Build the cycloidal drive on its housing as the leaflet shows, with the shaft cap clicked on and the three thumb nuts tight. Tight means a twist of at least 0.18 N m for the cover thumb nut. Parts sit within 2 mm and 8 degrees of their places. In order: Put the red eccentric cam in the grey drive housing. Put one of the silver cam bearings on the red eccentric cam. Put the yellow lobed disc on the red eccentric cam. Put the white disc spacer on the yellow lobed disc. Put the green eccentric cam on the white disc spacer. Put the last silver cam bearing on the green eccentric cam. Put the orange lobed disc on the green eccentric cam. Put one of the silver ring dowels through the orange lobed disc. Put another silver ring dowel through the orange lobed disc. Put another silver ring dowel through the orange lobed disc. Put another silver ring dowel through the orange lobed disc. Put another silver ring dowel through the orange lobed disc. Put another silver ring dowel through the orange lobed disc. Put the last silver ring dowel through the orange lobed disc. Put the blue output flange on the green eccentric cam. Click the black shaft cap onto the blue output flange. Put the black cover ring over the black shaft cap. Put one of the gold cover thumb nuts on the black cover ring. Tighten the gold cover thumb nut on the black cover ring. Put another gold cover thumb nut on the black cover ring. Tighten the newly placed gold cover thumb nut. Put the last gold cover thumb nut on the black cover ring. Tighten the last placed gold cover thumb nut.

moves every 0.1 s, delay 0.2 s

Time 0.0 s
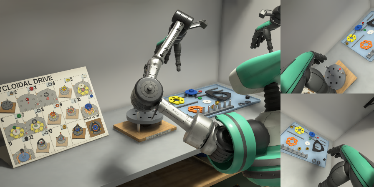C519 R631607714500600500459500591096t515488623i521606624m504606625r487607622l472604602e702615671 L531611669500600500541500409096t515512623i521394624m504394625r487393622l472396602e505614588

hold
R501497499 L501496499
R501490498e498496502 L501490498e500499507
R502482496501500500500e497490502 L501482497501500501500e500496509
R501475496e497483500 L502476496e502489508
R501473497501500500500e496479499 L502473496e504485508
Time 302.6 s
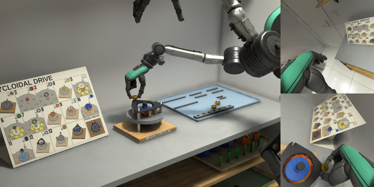C519 R495654691500600500403500475013t516527624i516565626m507545562r490543556l478542551e601617702 L513545552500600500600500502096t515512623i521394624m504394625r487393622l472396602e576562516

hold
Ri500503500m500499504r500499502l500499503
Rt499499500m500498507r500498506
Rt499499500m499499508l501498506
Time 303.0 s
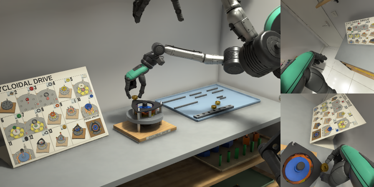C519 R495654691500600500403500475017t516524624i515568625m507545562r490543556l478542551e601617702 L513545552500600500600500502096t515512623i521394624m504394625r487393622l472396602e576562516

Ri499501500m499499507r500499503l500499504
Rm500500505r500500502l500500503
Ri500501500m500500502r500500502l500500502
Rm500500502
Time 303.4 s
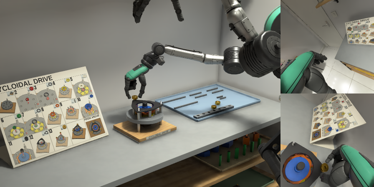C519 R495654691500600500403500475018t515523624i515570625m506543571r490541562l478540557e601617702 L513545552500600500600500502096t515512623i521394624m504394625r487393622l472396602e576562516

R500496500r500500502
R500491500r500500502l500500501
R500486500
R500484500r500500502
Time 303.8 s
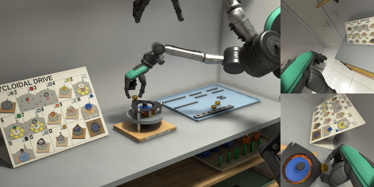C519 R495652691500600500403500475019t515523624i515571625m506543574r490541564l478540558e600617702 L513545552500600500600500502096t515512623i521394624m504394625r487393622l472396602e576562516

R500488500l501499501
R501494500
hold
R500500500
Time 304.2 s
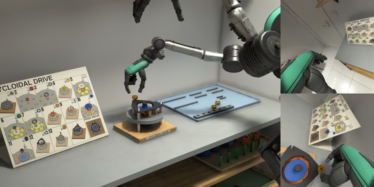C519 R495647691500600500403500475019t515523624i515571625m506543574r490540566l479539560e600615703 L513545552500600500600500502096t515512623i521394624m504394625r487393622l472396602e576562516

hold
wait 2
Rt500498501i500502501m500500501
Rt500491502i501510502m499501510
Rt500479502i502521502m498514534
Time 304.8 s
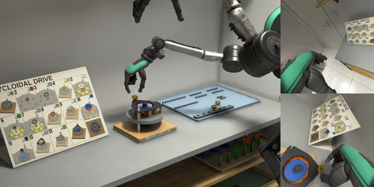C519 R495648691500600500403500475019t515523624i515572625m506543574r490540566l479539560e600615703 L513545552500600500600500502096t515512623i521394624m504394625r487393622l472396602e576562516

Rt500471499i506528499m498544548
Rt500475498i505524497m499558540
Rt500483497i506515497m502544518
Rm502527502
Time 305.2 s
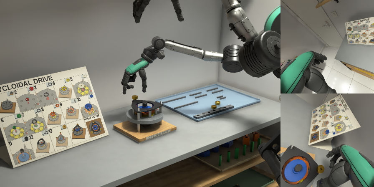C519 R495648691500600500403500475079t515496625i520600626m504579623r490540566l479539560e600615703 L513545552500600500600500502096t515512623i521394624m504394625r487393622l472396602e576562516

Rm502511499
hold
Rt500506501i500494501m500491500
R501500500t500511501i500489501m500488500
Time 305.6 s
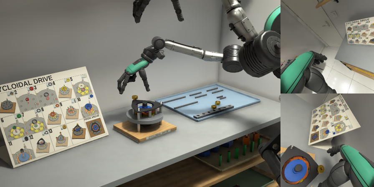C519 R495648691500600500403500475096t515488623i524606624m506606625r490540566l479539560e600615703 L513545552500600500600500502096t515512623i521394624m504394625r487393622l472396602e576562516

R501501500t500512501i500488501m500488500
R501501500t500513500i500488500m500489500
Rt500512500i500488500m500488500
Rt500513500i500488500m500488500
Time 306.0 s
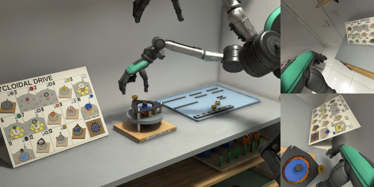C519 R495648691500600500403500475076t515501624i523593625m506592625r490540566l479539560e600615703 L513545552500600500600500502096t515512623i521394624m504394625r487393622l472396602e576562516

R500500500t500513500i500488500m500488500
Rt500511500i500488500m500488500
Rt500510500i500488500m500490500
Rt500508500i500495500m500495500
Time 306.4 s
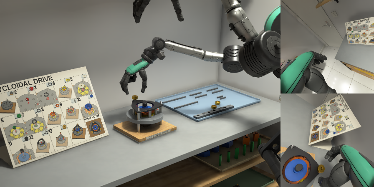C519 R495648691500600500403500475046t515516624i523577625m506576625r490540566l479539560e600615703 L513545552500600500600500502096t515512623i521394624m504394625r487393622l472396602e576562516

R500500500t500502500i500496500m500497500
Rt500502500
Rt500502499i500496499m500497499r500500499
R501501500t500501500i500499500m500499500
Rt500501500
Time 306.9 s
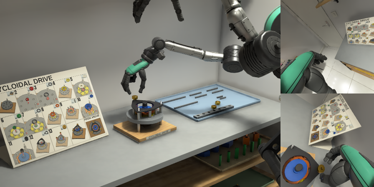C519 R495648691500600500403500475032t515523624i523570625m506570625r490540566l479539560e600615703 L513545552500600500600500502096t515512623i521394624m504394625r487393622l472396602e576562516

R500500500
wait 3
R500501500
hold
hold
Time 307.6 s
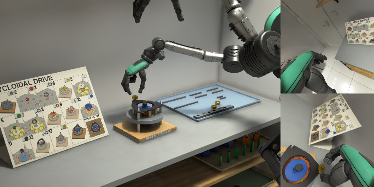C519 R495649691500600500403500475031t515524624i523569625m506569625r490540566l479539560e600616703 L513545552500600500600500502096t515512623i521394624m504394625r487393622l472396602e576562516

hold
R501505500
R501510500
R501512499
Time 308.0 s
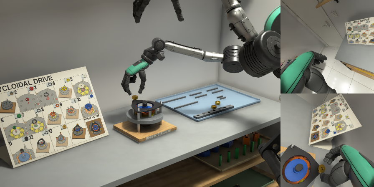C519 R495649691500600500403500475031t515524624i523569625m506569625r490540566l479539560e600616703 L513545552500600500600500502096t515512623i521394624m504394625r487393622l472396602e576562516

R501511499
R500507500
hold
hold
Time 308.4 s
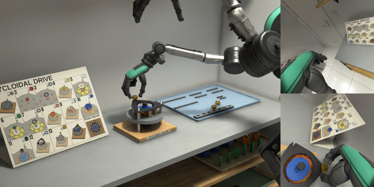C519 R495654691500600500403500475031t515524624i523569625m506569625r490540566l479539560e601617702 L513545552500600500600500502096t515512623i521394624m504394625r487393622l472396602e576562516

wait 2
R501499500500501500500t500502500i500497500m500497500
R501499500500503500500t500505500i500495500m500495500
R500500500i500495500m500495500
Rt500504500i500495500m500495500
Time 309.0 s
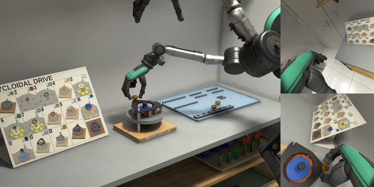C519 R495654691500600500403500476028t515525624i523568626m506568625r490540566l479539560e601617702 L513545552500600500600500502096t515512623i521394624m504394625r487393622l472396602e576562516

R500500500500503500500t500504500i500494500m500495500
R500500500500510500500t500499500i500499500m500495500
R501500500500526500500t500503499i500498499m500499499
R501500500500542500500t501510497i499495498m500496498r500500499l500501498
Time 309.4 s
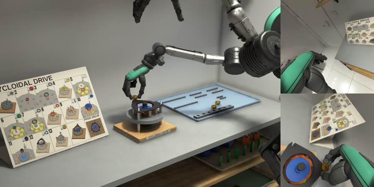C519 R495654691500600500402500481020t515528625i524563626m506563626r490540566l479539560e602618702 L513545552500600500600500502096t515512623i521394624m504394625r487393622l472396602e576562516

R501500500499550500500t502516495i499492497m500494496r500500497l500500497
R500500500499551500500t502517495i498491497m500492496
R500500500500552500500i498490497r500500497l501500497
R500500500501552500500r500500497
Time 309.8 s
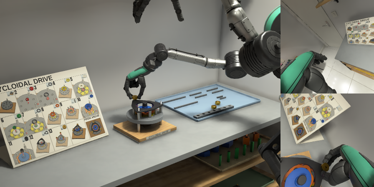C519 R495654691500600499409501540018t515530624i524563625m506563625r490540564l479539557e599622695 L513545552500600500600500502096t515512623i521394624m504394625r487393622l472396602e576562516

R499500500500552499500m499493498l501501498
R499500500500552499500r500500497l500500498
R499500501500550499500
R499500501500547499500i499492498r499500497l500500498
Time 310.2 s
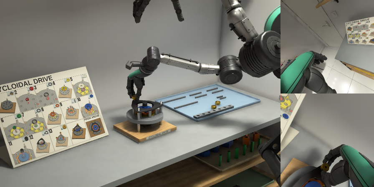C519 R495654691500600499462501592017t514529624i524562625m506562625r491540561l479540555e587620680 L513545552500600500600500502096t515512623i521394624m504394625r487393622l472396602e576562516

R500500500500532499500
R500500500501513500500
Rt504516496i499494498m500494498r500501499l500501499
R500500501500500500500t505517495i499493498m500494497
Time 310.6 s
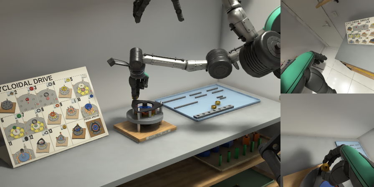C519 R495654691500600500516500599017t514529624i524562625m506562625r490540558l479540553e577610670 L513545552500600500600500502096t515512623i521394624m504394625r487393622l472396602e576562516

Rt504515496i499494498m500494498
R500501500500498500500t501506498i499497499m500498499
R501501499500494500500t499500500i500501500m500501500r500499500l500499501
R501500500500478499500t499499500i500501500m500501500
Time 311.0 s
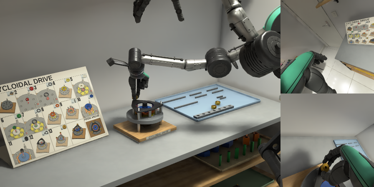C519 R495654691500600500516500599018t514529624i524562625m506561625r490541557l478541552e577611670 L513545552500600500600500502096t515512623i521394624m504394625r487393622l472396602e576562516

R501500500500460499500t499498500i500501500m500502500e529528531
R501500500500450500500t499498500i500502500m500503500
R501500500500448500500t499496500i500504500m500505500
R501499500500448500500t500497500m500503500
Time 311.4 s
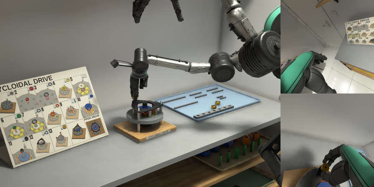C519 R496654691500600500477500597022t514527624i524564626m506563625r490540557l478540553e587620680 L513545552500600500600500502096t515512623i521394624m504394625r487393622l472396602e576562517

R500499500500448501500t500499500i500503500m500503500r500500501
R500499500500447501500t501501500r500500503l501500502
R500498500500447500500t501501500r500499504l500501504
R500498501500448501500m500501500r500501505l501499505
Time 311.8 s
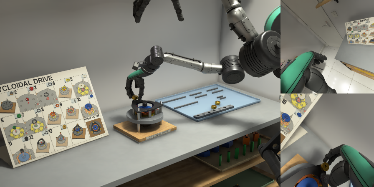C519 R496655691501600500416501554029t513524624i524568626m506568625r490540558l478540553e600623695 L513545552500600500600500502096t515512623i521394624m504394625r487393622l472396602e576562516

R500499502500448501500t501500500r500501504
R499499502499448501500r500501503l501499503
R498498501499449500500r500500502l500500502
R498498501499450500500r500500502
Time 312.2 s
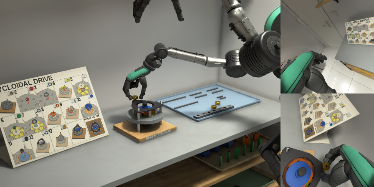C519 R496655691501600501402501480029t514525624i524568626m506569625r490540563l479539558e601617702 L513545553500600500600500502096t515512623i521394624m504394625r487393622l472396602e576562516

R498499501500451500500
R499499500499465501500
R500498499499484501500
hold
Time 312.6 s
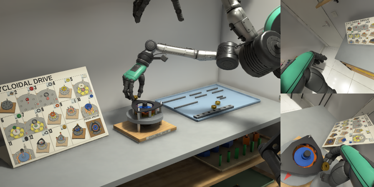C519 R495655691501600501439501421029t515525624i524568626m506569625r490540566l479539559e588607697 L513545552500600500600500502096t515512623i521394624m504394625r487393622l472396602e576562516

hold
R501500499500502500500t500501500i499498500m500499500
R500500499500503500500t500504500i499494500m500495500
hold
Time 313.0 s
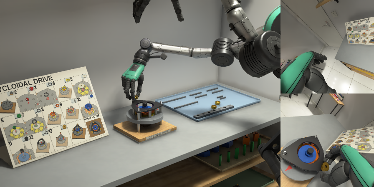C519 R495654691500600500444500417029t515525624i524568626m506569625r490540566l479539560e587607697 L513545552500600500600500502096t515512623i521394624m504394625r487393622l472396602e576562516

R500499500500501500500t500504500i500494500m500495500
R500500500500503500500t500504500i500499499m500495500
R500500501500509500500t500499500m500495500
R501500501500526500500t500502499i500496499m500499499
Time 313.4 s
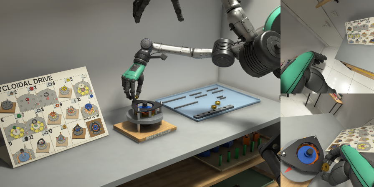C519 R495654691500600500442500419021t515528624i524564626m506564625r490540566l479539560e588608697 L513545552500600500600500502096t515512623i521394624m504394625r487393622l472396602e576562516

R501499501500542500500t501508498i499493499m500497498r500500499l500500499
R502499500499549500500t502515496i499490498m500495497r500500497l501500497
R502499500499551501500t503517495i498489497m500492497
R501500499500551501500r500500497
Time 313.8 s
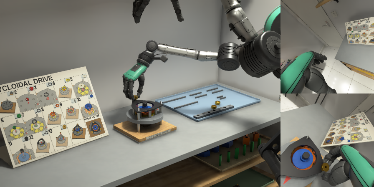C519 R495654691501600500413501451019t514529624i524563626m506563625r490540565l479539559e599615702 L513545552500600500600500502096t515512623i521394624m504394625r487393622l472396602e576562516

R501500499500551500500r500500497l501500497
R501499499499551500500
R501500499500552500500r500500497
R501500499500552500500r500500497l500500498
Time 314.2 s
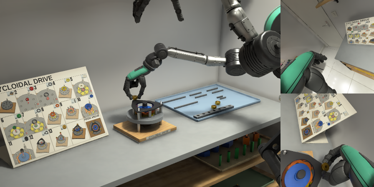C519 R496654691500600499403500524017t514531624i524563626m506563625r490540561l479539556e601621699 L513545553500600500600500502096t515512623i521394624m504394625r487393622l472396602e576562516

R501500499500552499500
R500500500500552499500
R500500500500551499500i498488496r499501498l500501499
R500500499500550499500
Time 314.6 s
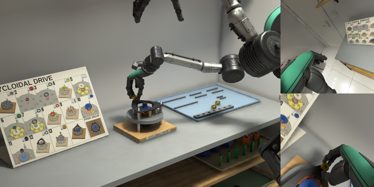C519 R496654691499600499446501584017t514530624i524563626m506562625r491540558l479539553e591621685 L513545552500600500600500502096t515512623i521394624m504394625r487393622l472396602e576562516

R500500499500548499500
R500500499500532499500t505517495i498490497r500501499l500501499
hold
hold
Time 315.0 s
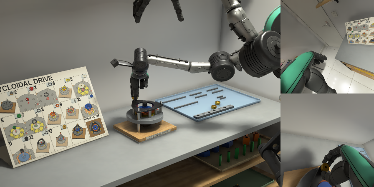C519 R496654691499600499512501599017t513529624i525562625m506561625r490541557l479540552e578611671 L513545552500600500600500502096t515512623i521394624m504394625r487393622l472396602e576562516

Rr500502499l500501499
Rt504514496i498492497m500496498r500501500
R500500499500498499500t501505499i499497499m500498499
R501500499500493500500t500499500i500501500m500501500r500499500l500499501
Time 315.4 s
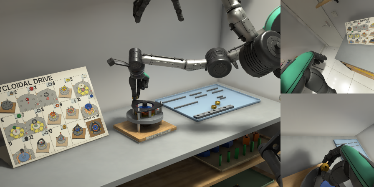C519 R496654691500600500516500599017t514529624i525562626m506561625r490542556l478541551e577610670 L513545552500600500600500502096t515512623i521394624m504394625r487393622l472396602e576562516

R501500500500477500500i500501500m500501500r500499500
R500500501501459500500t499498500i500501500m500502500e530528533
R500500500501450500500t499497500i500501500m500502500
R501500500500448500500t499496500i500503500m500504500
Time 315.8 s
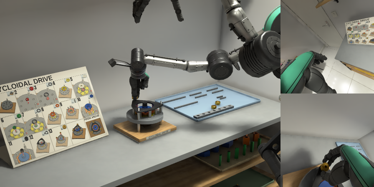C519 R496654691500600500493500600021t515528624i525565626m506563625r490542556l478541552e584618677 L513545552500600500600500502096t515512623i521394624m504394625r487393622l472396602e576562517

R501499500500448500500t500497500
R500499500500448501500t500499500i500502500
R500499501500448501500i500503500m500502500r500499502l501500502
R500498501500448500500t501501500i499502500r500499504l501499503
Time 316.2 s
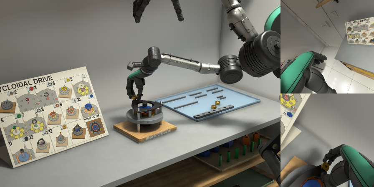C519 R496655691501600500426500567028t514524624i525567626m506567625r490541556l478541552e598623693 L513545553500600500600500502096t515512623i521394624m504394625r487393622l472396602e576562516

R499498501500449500500l501499504
R499499502499449500500t501500500l500500503
R499499502499449501500r500500502l500500503
R499499502499449501500r500500502
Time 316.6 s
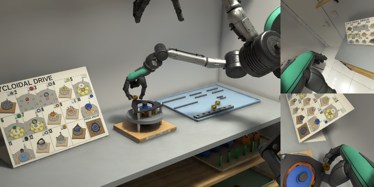C519 R496655691501600501400501497029t515525624i524569626m506569625r490540560l479540555e602618702 L513545552500600500600500502096t515512623i521394624m504394625r487393622l472396602e576562516

R499499502499449500500
R498499501499451500500r500500502l500500502
R498499500499467501500r500500502
hold
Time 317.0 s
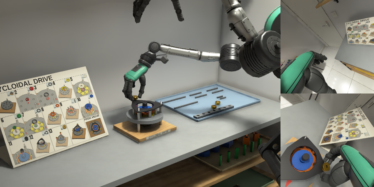C519 R496655691501600500429501430029t515525624i524569626m506569625r490540562l478540557e590609699 L513545553500600500600500502096t515512623i521394624m504394625r487393622l472396602e576562516

R501499500500498500500r500500502
Rr500500502l501499501
Rt500501500i500496499m500498500
R500500500500501500500t500504500i500493499m500496500
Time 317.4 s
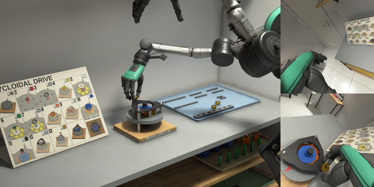C519 R495654691500600499445499417029t515525624i524569626m506569625r490540565l478540559e587606697 L513545552500600500600500502096t515512623i521394624m504394625r487393622l472396602e576562516

R500500500500502500500m500496500
R500499500500502500500i500496500m500496500
R501499500500502500500t500498500i500501500m500496500
R501500501500504500500m500495500
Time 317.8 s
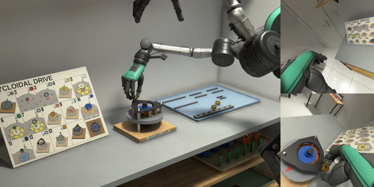C519 R495654691500600499443499418022t515528624i524564625m506565625r490540566l479539560e588607697 L513545552500600500600500502096t515512623i521394624m504394625r487393622l472396602e576562516

R501500501500508500500t500502500i499499500m500499500
R501500501500523499500t501509498i499495499m500497498r500500499l500500498
R501500501500540499500t501515497i499492498m500494497r500500497l500500497
R502499500500549500500t502516495i499491497m500492496l501500497
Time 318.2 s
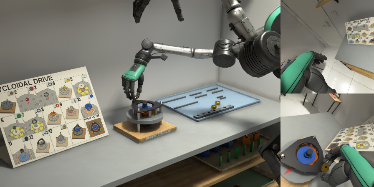C519 R495654691500600500435500424022t515527624i524564625m506564626r490540566l479539560e592610700 L513545552500600500600500502096t515512623i521394624m504394625r487393622l472396602e576562516

R502499499500551501500t502514496r500500497l501501497
R501499499499551501500i498490497m499491496r500500497
R501499499499551501500l500500498
R501499499500551500500r500500497l500500498
